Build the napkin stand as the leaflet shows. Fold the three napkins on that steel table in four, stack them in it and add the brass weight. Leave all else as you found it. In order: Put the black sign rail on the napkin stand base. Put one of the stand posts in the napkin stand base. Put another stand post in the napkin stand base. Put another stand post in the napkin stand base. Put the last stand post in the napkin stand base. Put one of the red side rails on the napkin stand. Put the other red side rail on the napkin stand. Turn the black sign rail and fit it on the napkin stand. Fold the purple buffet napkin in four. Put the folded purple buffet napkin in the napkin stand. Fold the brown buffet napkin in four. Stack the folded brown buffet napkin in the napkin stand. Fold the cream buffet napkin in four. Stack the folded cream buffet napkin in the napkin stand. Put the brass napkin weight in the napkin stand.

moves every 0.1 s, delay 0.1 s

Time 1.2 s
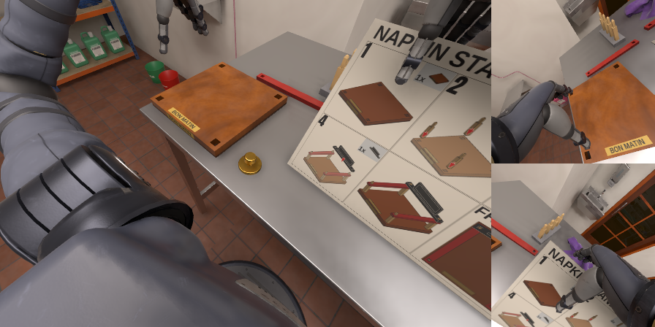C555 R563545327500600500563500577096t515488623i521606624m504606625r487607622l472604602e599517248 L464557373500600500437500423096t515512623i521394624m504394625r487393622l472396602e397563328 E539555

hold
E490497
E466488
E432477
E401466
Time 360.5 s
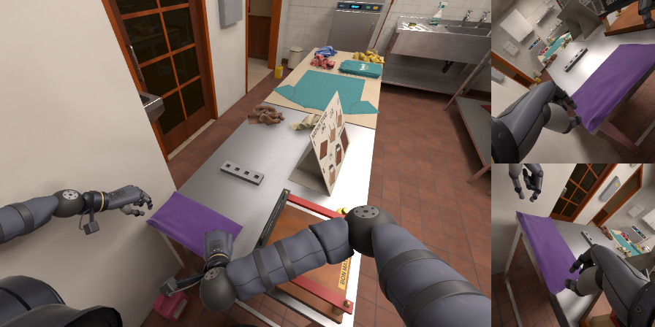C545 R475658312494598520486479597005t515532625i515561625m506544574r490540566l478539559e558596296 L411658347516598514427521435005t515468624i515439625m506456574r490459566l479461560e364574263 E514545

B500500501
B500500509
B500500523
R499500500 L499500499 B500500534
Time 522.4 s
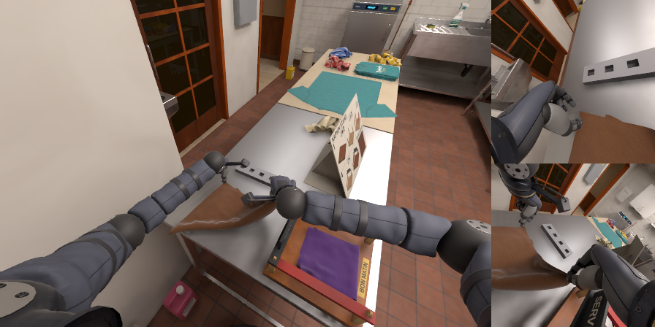C545 R523645350501599517507483598000t514541625i517551626m506545562r490543556l478542551e595592286 L476668394500600500502500400012t515472624i515433625m507457574r490460566l478461559e426618306 E514545

L497511504500497500500r500500501l500500501
L499510503500498500500e503498502
L500508502t500501500
L499508500
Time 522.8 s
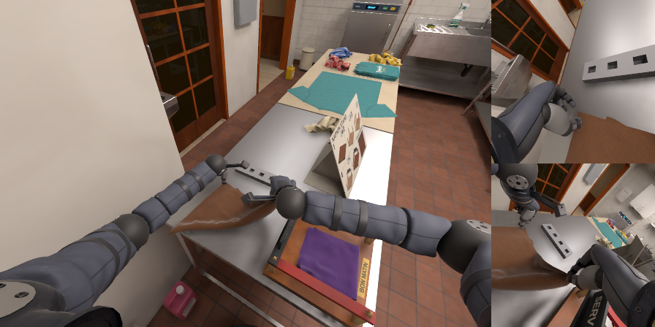C545 R523645350501599517507483598000t514541625i517551626m506545562r490543556l478542551e595592286 L475672396500600500506500400013t515473624i515432625m506457574r490459566l479461560e428618306 E514545

L500507499
L500505500
hold
hold
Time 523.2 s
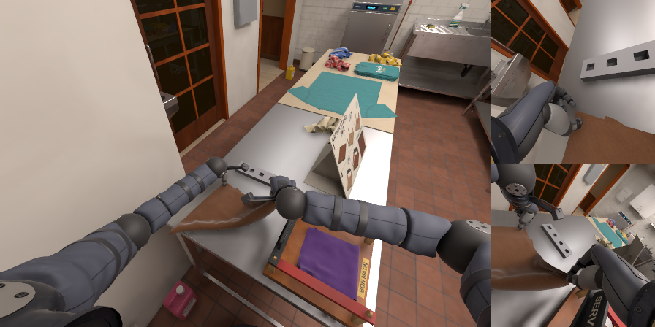C545 R523645350501599517507483598000t514541625i517551626m506545562r490543556l478542551e595592286 L475676396500600500506500400014t515473624i515433625m506457574r490459566l478461560e429618306 E514545

hold
Lt500496500i500504500
hold
Lt500496500
Lt500496500i500505500
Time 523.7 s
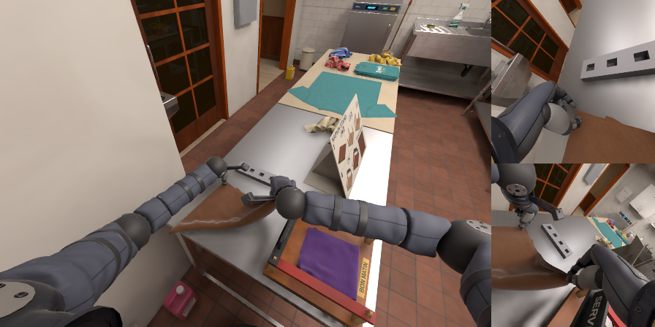C545 R523645350501599517507483598000t514541625i517551626m506545562r490543556l478542551e595592286 L475676396500600500506500400010t515471624i515435625m506457574r490459566l478461560e429618306 E514545

hold
Lt500496500i500505500
Lt500496500i501506500
Lt500496500i501506500
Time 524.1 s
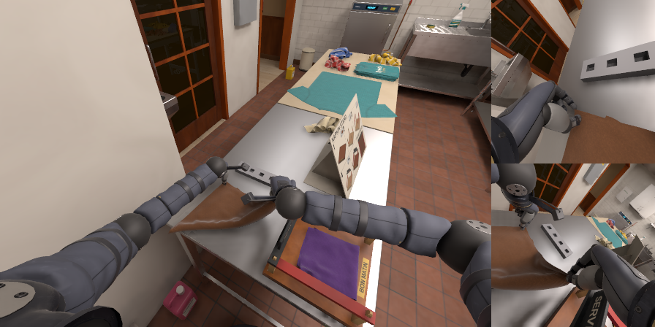C545 R523645350501599517507483598000t514541625i517551626m506545562r490543556l478542551e595592286 L475675396500600501506501400004t515467624i515438626m506457574r490459566l478461560e429618307 E514545

Lt500496500i501506500
Lt500496500i501506500
Lt500496500i501507499
Lt500496500i501508499
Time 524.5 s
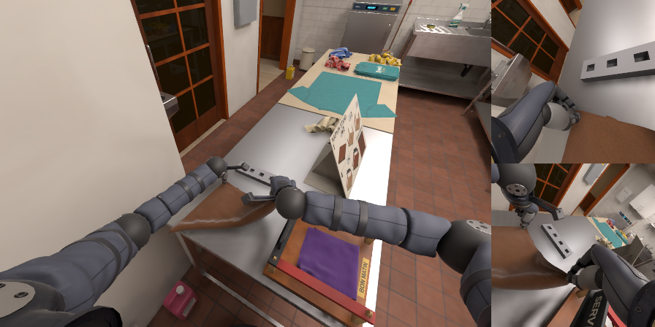C545 R523645350501599517507483598000t514541625i517551626m506545562r490543556l478542551e595592286 L475675396500600501506501400000t515462624i516443626m506457574r490459566l478461560e429618307 E514545

Lt500496500i501507498
Lt500495500
L499502499t500494499
Lt500495498
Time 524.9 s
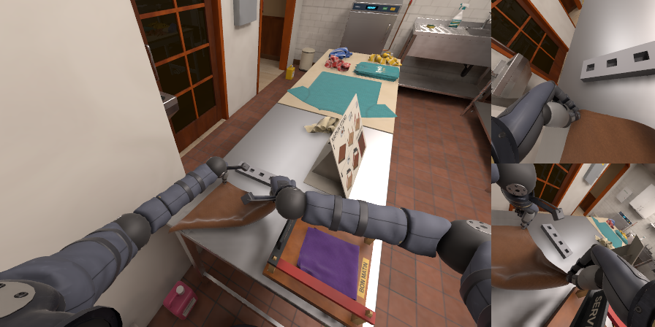C545 R523645350501599517507483598000t514541625i517551626m506545562r490543556l478542551e595592286 L475675396500600500506500400000t515460625i517446626m506457574r490459566l478461560e429618307 E514545

Lt500491497i501510497m501500498r500500498l501500498
Lt501488495i502513495m501500497r500500497
Lt501488496l501500497
Lm500500497r500500497
Lm500500497r500500497l501500498
Lm500500497r500500497l500500498
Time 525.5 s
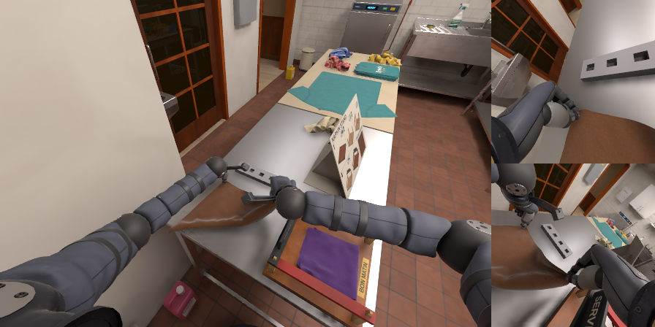C545 R523645350501599517507483598000t514541625i517551626m506545562r490543556l478542551e595592286 L475675396500600500506500400000t515459625i517447626m507457571r490459563l479461557e429618307 E514545

Lm500500497r500500497l500500498
Lm500500497l500500498
Lm500500497r500499497l500499498
Lm500500497l500499498
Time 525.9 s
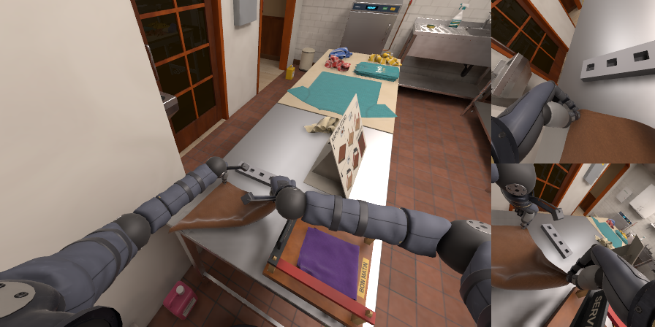C545 R523645350501599517507483598000t514541625i517551626m506545562r490543556l478542551e595592286 L475675396500600500506500400000t515459625i517447626m507457567r490460560l479461554e429618307 E514545

Lm500499498l500499498
Lm500499498r499499498
Lm500499499l500499499
Lm500499499r499499499
Lr500499499
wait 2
R500499500 L499499500
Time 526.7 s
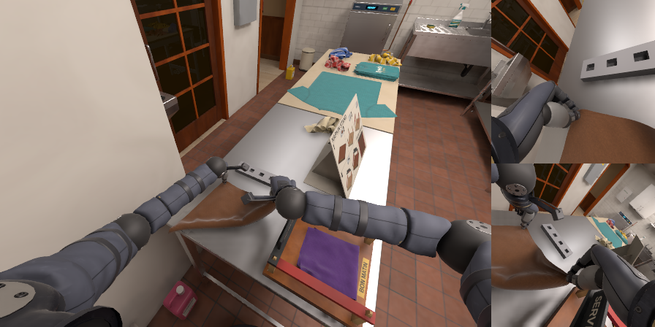C545 R523645350501599517507483598000t514541625i517551626m506545562r490543556l478542551e595592286 L475675396500600500506500400000t515459625i517447626m507455563r490457556l478458551e429618307 E514545

R500498500 L499495500
R500496501 L499489500500501500500
R500495500 L498485500500502500500
R500493499 L497483500500503500500
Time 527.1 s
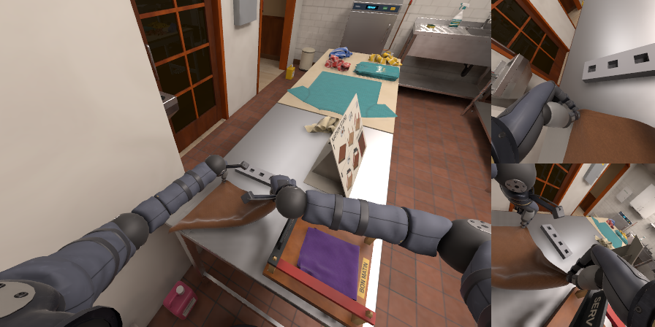C545 R523644350501599517507483598000t514541625i517551626m506545562r490543556l478542551e595591286 L475673396500600500505500400000t515459625i517447626m507455563r490457556l478458551e428618306 E514545

R500492499 L497482500500504500500
R500491500499499501500 L495479499500507500500
R499489499499498501500 L493476499500509500500
R499487499499498502500 L492475499500509500500
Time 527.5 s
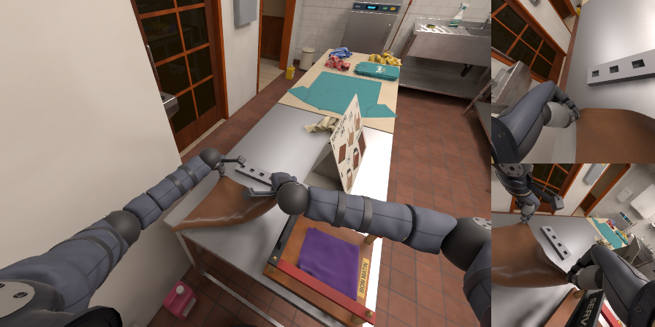C545 R523640350500599516506484598000t514541625i517551626m506545562r490543556l478542551e596590286 L473664396499600501497501400000t515459625i517447626m507455563r490457556l478458551e424616307 E514545

R499487499e505491501 L492475498499509500500
R500486498500498501500e505490501 L492474498499510500500
R499486497499498501500e505490501 L491473497500510499500
R498482496499498502500 L489471494500509499500
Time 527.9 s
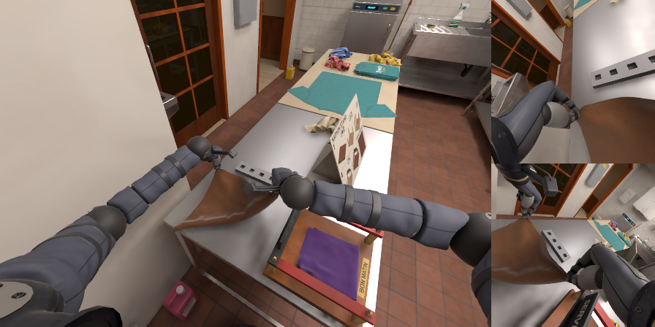C545 R522634349498599516503484599000t514541625i517551626m506545562r490543556l478542551e598587286 L470653395499600500483500402000t515459625i517447626m507455563r490457556l478458551e416612308 E514545

R497478494498498502500 L488468492500509499500
R497477493498498502500 L488466491501509498500
R496477492499497502500 L488466490501509498500
R496478492499497502500 L487467489500509499500
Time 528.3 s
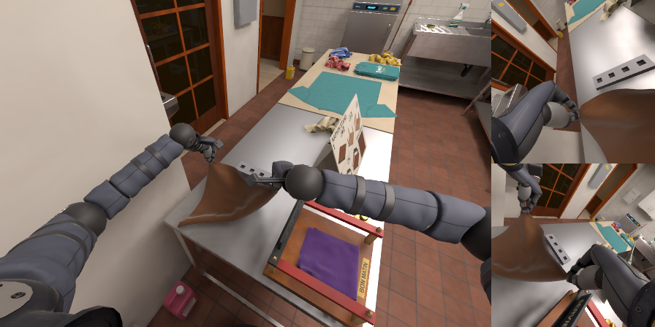C545 R521625347494599513501487599000t514541625i517551626m506545562r490543556l478542551e600582287 L465639391502600501469502405000t515459625i517447626m507455563r490457556l478458551e407607307 E514545

R496477493498498501500 L487467489500509499500
R497477493498498501500 L488467490500509498500e480483497
R496477492498498502500 L488466490500508498500
R496477492498498502500e502487502 L487466490500508498500
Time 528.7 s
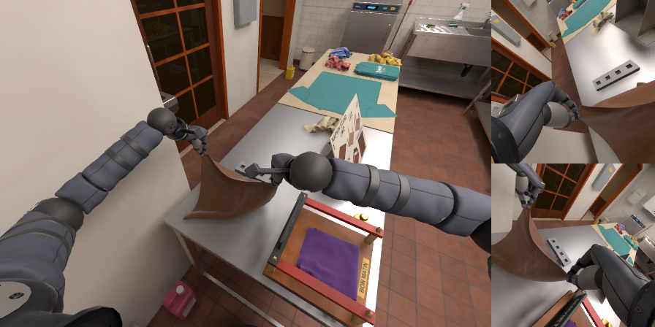C545 R519615343492599511497489599000t514541625i517551626m506545562r490543556l478542551e601578287 L459624387504600502457503410000t515459625i517447626m507455563r490457556l478458551e398600305 E514545

R496479491498497502500e501487502 L488467489500509499500
R495479490e502488502 L487468488500509499500
R494480489499498501500 L486469486500509498500
R491480486498497502500 L485472482500508498500
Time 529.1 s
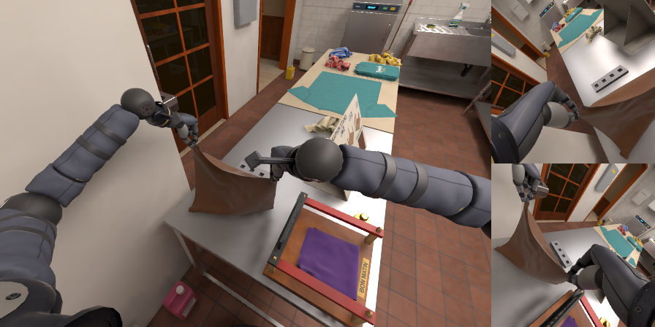C545 R517606339489599509495491599000t514541625i517551626m506545562r490543556l478542551e601573288 L454610382506600501446504416000t514459625i517447626m507455563r490457556l478458551e391593304 E514545

R490480482 L484474479500507499500
R488480478499499501500 L483477477500506499500
R487482476499499501500 L482480475500505498500
R485484475499499501500 L482482473500504498500
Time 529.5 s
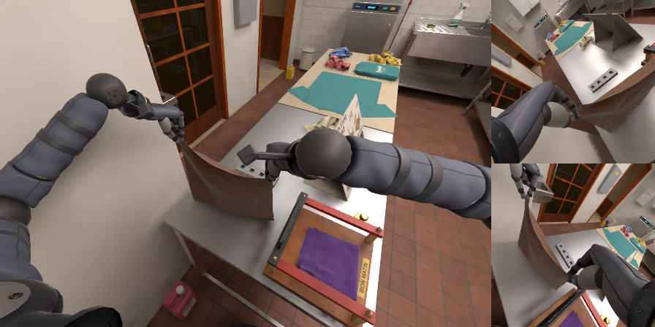C545 R512597331487599507492492599000t514541625i517551626m506545562r490543556l478542551e600569290 L446599373508600501437506422000t514459625i517448626m507455563r490457556l478458551e383587299 E514545

R485485474498499501500e490488508 L482483472500504499500
R485486473498499501500 L481484472499505499500
R485486474499499501500 L481484473499505499500
R487488477499499501500 L485486477500504498500
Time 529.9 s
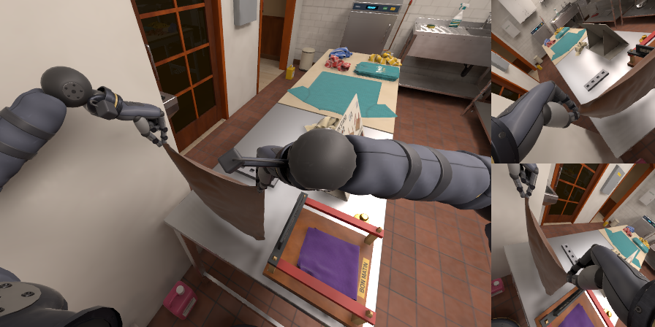C545 R505591320485599505491494599000t514541625i517551626m506545562r490543556l478542551e595564293 L438592361510600501433507427000t514459625i517448626m507455563r490457556l478458551e373579288 E514545

R490490481499499501500 L488488480500503499500e487477477
R491491483499499501500 L490489482499503499500e495502486
R491492485 L490490484499503499500
R492493488499500501500 L490492487
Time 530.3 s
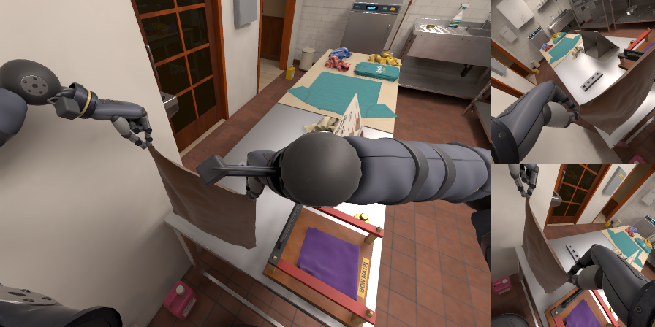C545 R501586311483599503490495599000t514541625i517551626m506545562r490543556l478542551e590561297 L433587352512599500429508430000t514459625i517448626m507455563r490457556l478458551e367571278 E514545

R495495492 L493495492500501500500
hold
hold
hold
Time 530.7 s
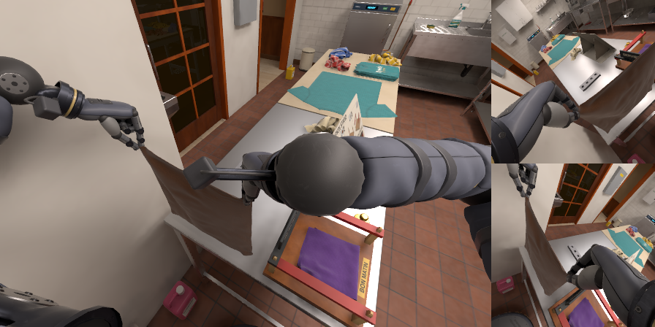C545 R499585308482598503490495599000t514541625i517551626m506545562r490543556l478542551e587560298 L431585349512599500428509431000t514459625i517448626m507455563r490457556l478458551e368578277 E514545

L500500500
hold
hold
hold
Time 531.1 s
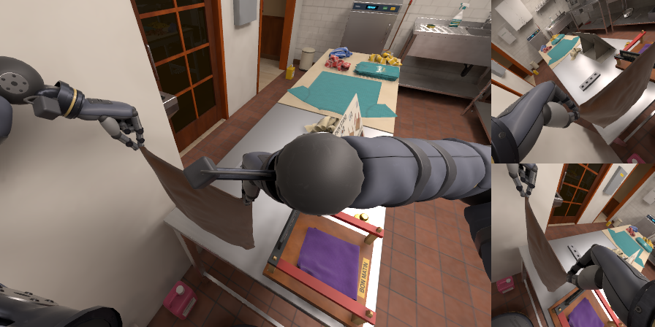C545 R499585309482598503490495599000t514541625i517551626m506545562r490543556l478542551e587560298 L431585349512599500428509431000t514459625i517448626m507455563r490457556l478458551e368578276 E514545

hold
hold
hold
hold
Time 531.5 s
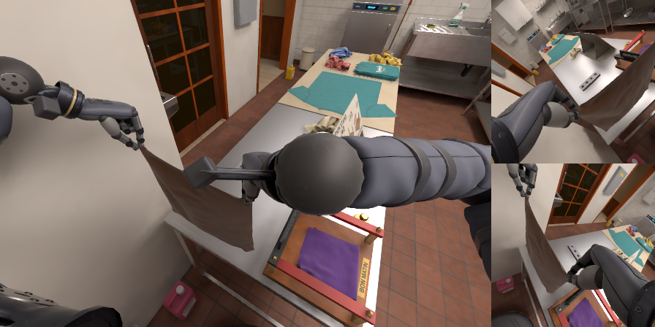C545 R499585309482598503490495599000t514541625i517551626m506545562r490543556l478542551e587560298 L431585349512599500428509431000t514459625i517448626m507455563r490457556l478458551e368578276 E514545

hold
hold
hold
hold
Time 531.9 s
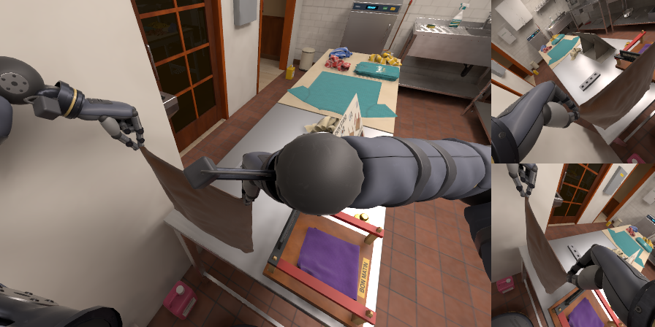C545 R499585309482598503490495599000t514541625i517551626m506545562r490543556l478542551e587560298 L431585349512599500428509431000t514459625i517448626m507455563r490457556l478458551e368578276 E514545

hold
hold
hold
hold
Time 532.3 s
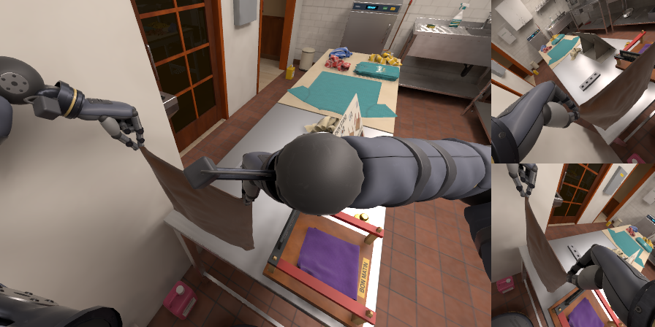C545 R499585309482598503490495599000t514541625i517551626m506545562r490543556l478542551e587560298 L431585349512599500428509431000t514459625i517448626m507455563r490457556l478458551e368578276 E514545

R500500500
hold
hold
hold
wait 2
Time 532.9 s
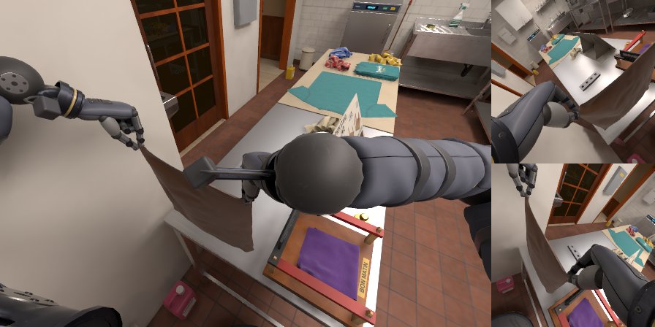C545 R499585309482598503490495599000t514541625i517551626m506545562r490543556l478542551e587560298 L431585349512599500428509431000t514459625i517448626m507455563r490457556l478458551e368578276 E514545

hold
R502504504 L502504504
R505509508500500499500 L505510509500499501500
R508515513500501498500 L509515514
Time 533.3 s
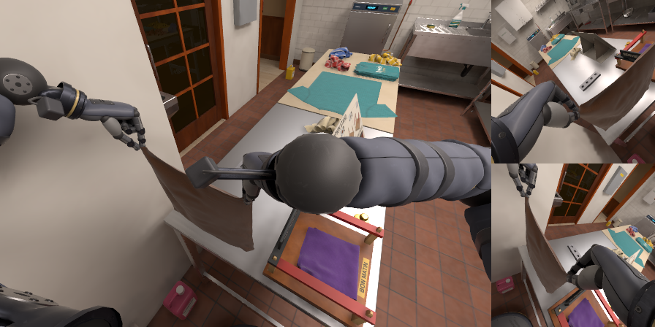C545 R499586310483598503490495599000t514541625i517551626m506545562r490543556l478542551e587560298 L432586350512599500428508431000t514459625i517448626m507455563r490457556l478458551e368577277 E514545

R511519517501502498500 L510519518499498502500e499483507
R511522519501502499500 L510521519499498502500e507504516
R511522519500502499500 L511521520500498502500e512522520
R511521518500502498500 L512522520501498501500
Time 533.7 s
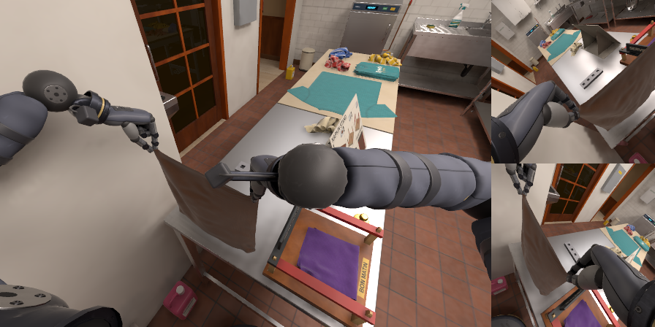C545 R504595317485599504492495600000t514541625i517551626m506545562r490543556l478542551e592565295 L435595358509600499430506429000t514459624i517448626m507455563r490457556l478458551e369573281 E514545

R511521519501503498500 L511521519
R510521518502503499500 L510521518502498500500
R511520518502503499500 L510521518
R512520518501502498500e508507494 L511521518502498500500
